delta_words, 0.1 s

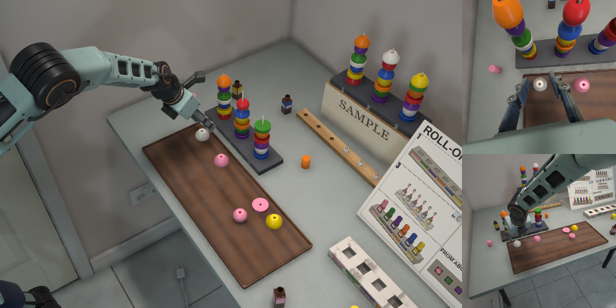R -88 1019 1035, 36 87 34, 70 0 -71, 50. Camera 1091, 0 75 66, 100 1 0

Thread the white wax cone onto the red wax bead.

R left 3 down 9 away 3
